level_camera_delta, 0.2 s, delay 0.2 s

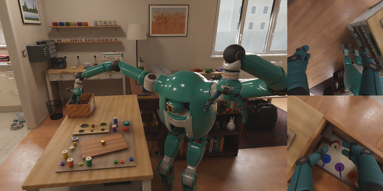R -547 574 1367, -22 96 -19, -66 -1 75, 35, tips 0 -27 146, 12 26 147, -12 25 147. L 322 327 679, 0 100 0, -83 0 56, 126, tips 0 75 145, 12 -74 147, -12 -74 147. Base. Camera 662, 0 34 94, 100 1 0

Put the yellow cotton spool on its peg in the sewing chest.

R512434445502509496502t500500499i500502499m500502500 L500500500 B500500500
